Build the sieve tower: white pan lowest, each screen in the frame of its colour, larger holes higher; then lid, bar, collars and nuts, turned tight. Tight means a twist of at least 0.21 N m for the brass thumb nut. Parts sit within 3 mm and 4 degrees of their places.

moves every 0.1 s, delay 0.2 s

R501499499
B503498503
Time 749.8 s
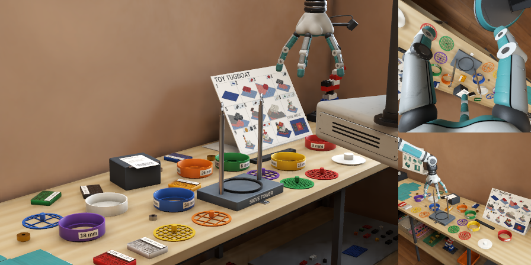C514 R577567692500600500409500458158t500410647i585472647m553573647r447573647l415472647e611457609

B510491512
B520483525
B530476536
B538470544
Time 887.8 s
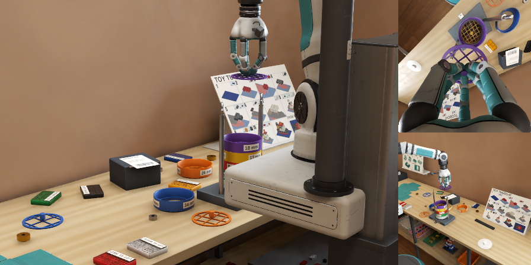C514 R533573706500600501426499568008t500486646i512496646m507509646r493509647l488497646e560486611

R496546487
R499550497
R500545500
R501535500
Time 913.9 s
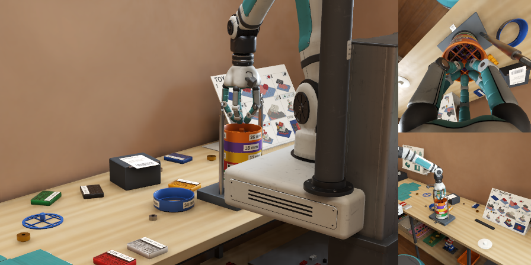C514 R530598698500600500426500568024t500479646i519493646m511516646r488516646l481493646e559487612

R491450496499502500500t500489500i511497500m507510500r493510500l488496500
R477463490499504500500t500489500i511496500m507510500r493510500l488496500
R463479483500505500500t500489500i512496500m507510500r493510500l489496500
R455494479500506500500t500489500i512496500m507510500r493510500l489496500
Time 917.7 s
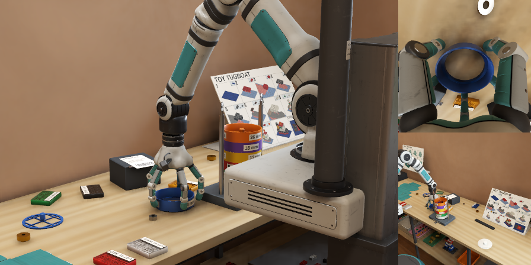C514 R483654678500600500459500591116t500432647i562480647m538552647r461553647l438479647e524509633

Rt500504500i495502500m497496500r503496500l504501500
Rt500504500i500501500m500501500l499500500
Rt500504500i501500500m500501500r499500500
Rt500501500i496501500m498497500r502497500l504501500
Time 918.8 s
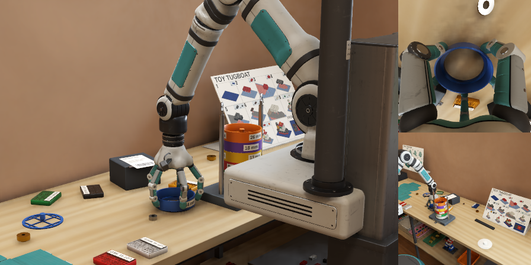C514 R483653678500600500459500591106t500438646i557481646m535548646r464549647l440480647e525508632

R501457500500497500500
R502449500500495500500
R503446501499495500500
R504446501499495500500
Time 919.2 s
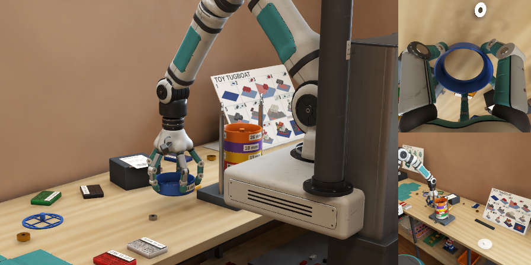C514 R483637678500600500456500590106t500438646i557481646m535548646r464549647l440480647e532499624

R506446502500495500500
R508446503500495499500
R510447504500494499500i484507499l516507499
R512448505500494500500
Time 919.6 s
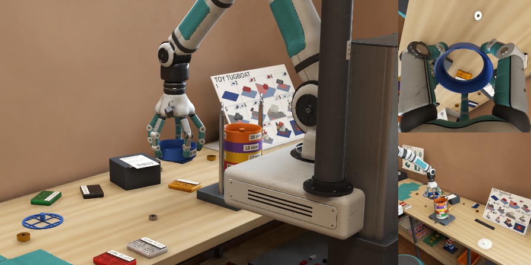C514 R485613678500600500449500586106t500438646i557481646m535548646r464549647l440480647e542491615

R515449507500495500500
R519451508499495500500
R525454511499494500500
R531458513500494500500
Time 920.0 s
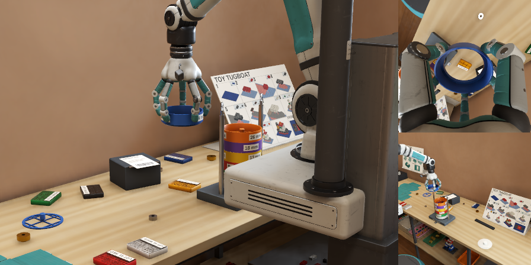C514 R490590681500600500441500581106t500438646i557481647m535548646r464550647l440481647e550487607

R537465515500494499500
R542473517500494499500
R546483520500495500500
R548493521500495500500
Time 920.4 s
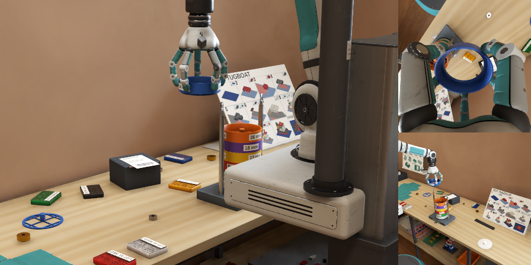C514 R502574686500600500435500576106t500438646i557481647m535548646r464550647l440481647e556485604

R546507519500495499500
R541520517500496499500
R527533511500497500500
R512540504501498500500i484508498r511486498
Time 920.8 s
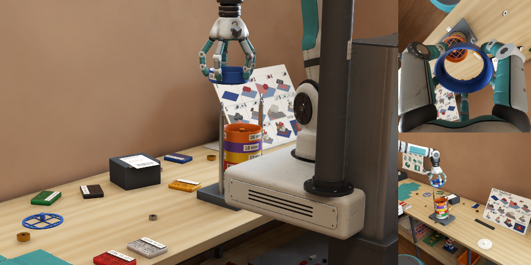C514 R525573696500600499428500570106t500438646i557481647m535548646r464550647l440481647e560485605

R503534500501499499500
R501523499
R501511499
R501503499
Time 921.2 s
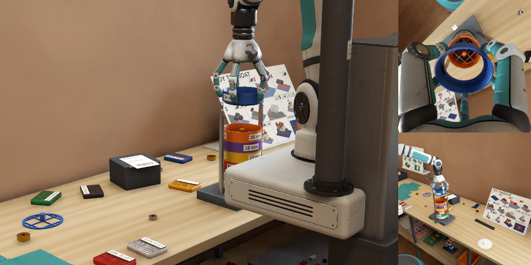C514 R530588698500600500426500568106t500438646i557482647m535548646r464550647l440481647e559486610

hold
hold
hold
R500507500
R500516500
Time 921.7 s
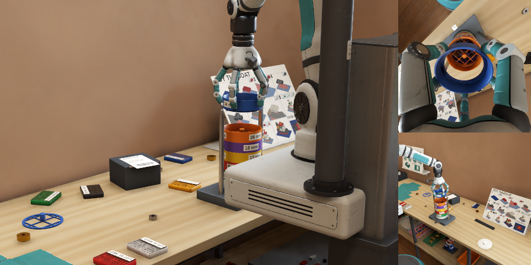C514 R530590698500600500426500568106t500438646i557482647m535548646r464550647l440481647e559486610

R500523500
R501525500
R501520499
R501514499
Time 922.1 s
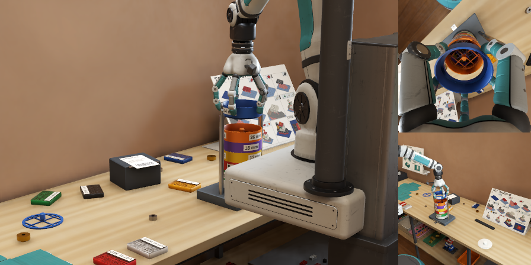C514 R530596699500600500426500568106t500438646i557482647m535548646r464550647l440481647e558487613

R501510499
R501508499
hold
hold
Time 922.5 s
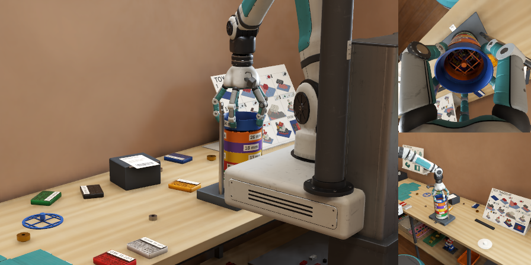C514 R530605699500600500426500568106t500438646i557482647m535548646r464550647l440481647e557488617

Rt500508500i488506499m492489499r508490499l512506499
Rt500503500i496502500m497496500r503497500l504502500
Rt500499500i501500500m501500500r500500501l499500500
Rr499500500
Rt500499500i501500500m501500500r499500500l499500500
Rt500499500m500501500l499500500
Rt500497500i503499500m501502500r499502500l497499500
Rt500494500i508497500m505507500r496506500l494498500
Ri507498500l495498500
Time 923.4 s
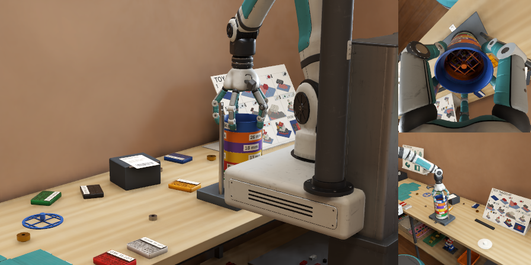C514 R530605698500600500426500568111t500435646i560481647m537551646r462551647l438480647e557488617

Rt500497500m503504500r498503500l498499500
Ri501500500
hold
R501498500
R501494500
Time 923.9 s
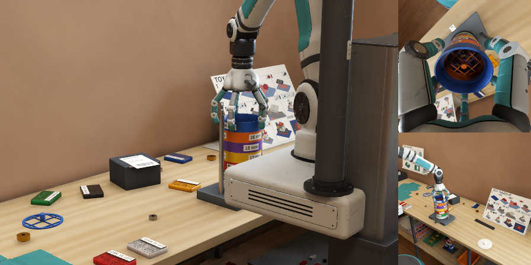C514 R530605698500600500426500568123t500430647i566479647m541556647r459556647l434479647e557488617

R501489499
R500483499
R500478499
R501479499
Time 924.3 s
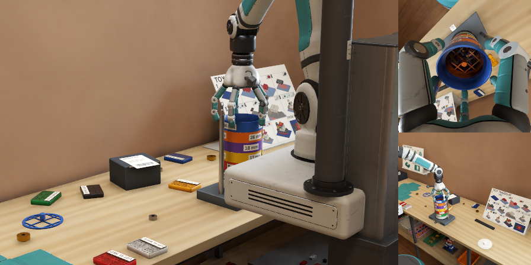C514 R530601699500600500426500568123t500430646i566479647m541556647r459556647l434479647e558488615

R501484500
R501491500
hold
hold
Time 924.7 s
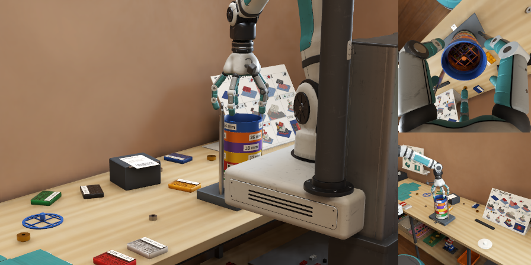C514 R530594699500600500426500568123t500430646i566479647m541556647r459556647l434479647e559487612

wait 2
R501490499t500504500i497501500m498497500r502498500l503501500
R500478499t500508500i493502500m496494500r504495500l507502500
R499465499t500511500i491503500m494492500r506492500l510503500
R496457498t500509500i489503500m493491500r506491500l511503500
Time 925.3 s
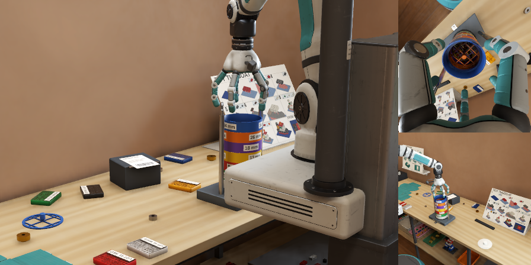C514 R530591699500600500426500568119t500432647i565479647m540555647r460555647l435479647e559486611

R482461492t500506500i489503500m493491500r507491500l511504500
R467471487t500504500i489503500m493490500r507491500l511504500
R458487484t500504500i489504500m493490500r507490500l511504500
R454501482t500507500i489504500m493490500r507490500l511504500
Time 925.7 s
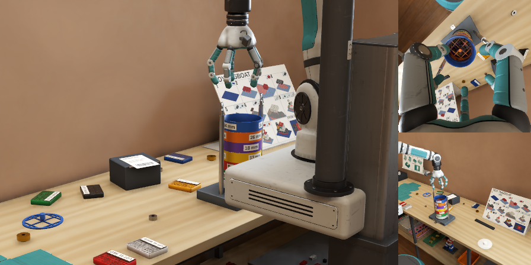C514 R524575696500600500426500568096t500443647i552483647m532545647r467545647l447483647e560485606

R453510481t500509500i488504500m493490500r507490500l511504500
R454513482t500511500i489504500m494491500r507490500l511503500
R455515483t500511500i495501500m497496500r503495500l505501500
R455515483t500511500i496501500m498497500r503496500l505501500
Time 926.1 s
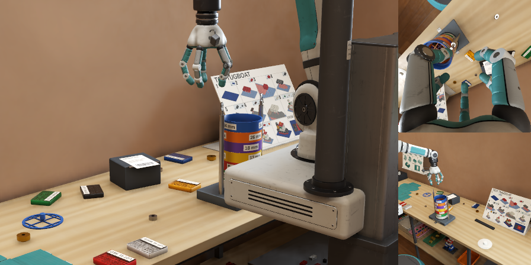C514 R500577687501600500427501568068t500453647i538488647m523532647r477532647l462488647e554486606

R455517482t500502500i495501499m497496499r503496499l504501499
R456518482t500504498i489504497m494491497r507491497l511504497
R457518483t500502500i499500500m500499500r501500500l501500500
R456518483t500502500i499500500m499499500r501499500l501500500
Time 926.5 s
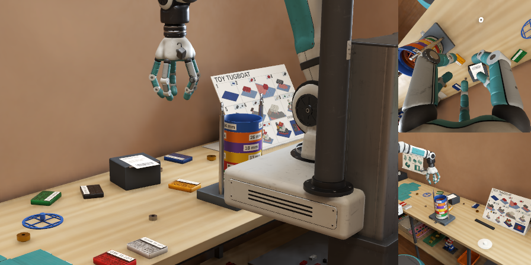C514 R480584679501600500426501568053t500461646i531490646m519526646r481526646l468490646e545488609

R456518483t500506499i495502498m497496498r503496498l504502498
R456518483t500501501i503499501m501503501r498502501l497499501
R456517483t500501501
R457517483m503505502
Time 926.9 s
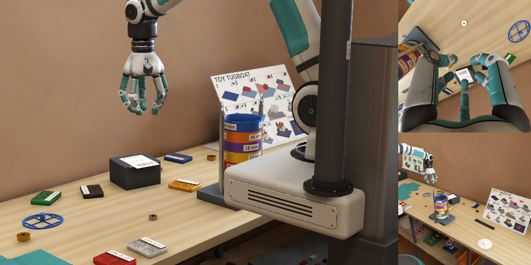C514 R462592673501600500427501568045t500466646i528491645m517524645r483524645l472491645e537492612

R457518483
R456518483r499501500
R456518483
R457518483
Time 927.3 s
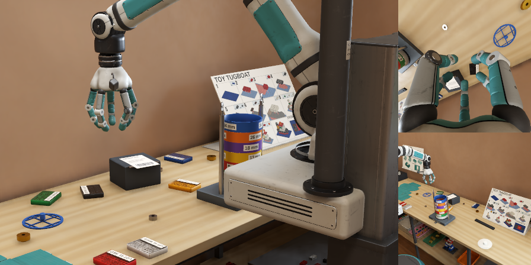C514 R439601664501600500427501568053t500465647i533489647m520528647r480528647l467489647e520502615

R457518483
R456518483
R456518483
R458520484
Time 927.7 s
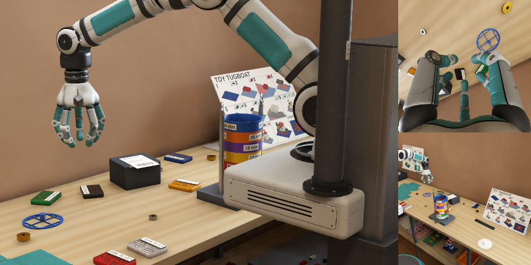C514 R419610656501600500426501568053t500465647i533489647m520528647r479528647l467489647e506514615

R463527486
R470535488
R481540492
R492540497
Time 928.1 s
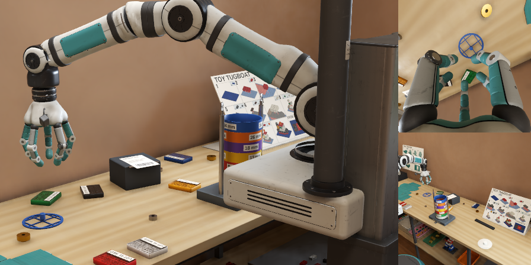C514 R402623649501600500427501568053t500465647i533489647m520528647r479528647l467489647e493532614

R498532499
R500521500
R502510500
hold
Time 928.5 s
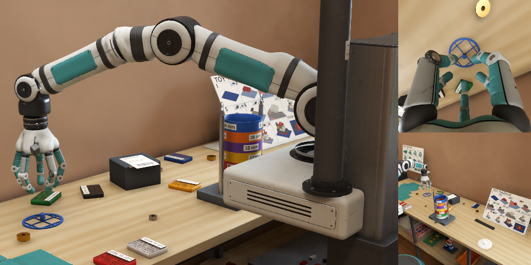C514 R399637648501600500426501568053t500465647i533489647m520528647r479528647l467489647e489541615

R502499500
R501499500
hold
hold
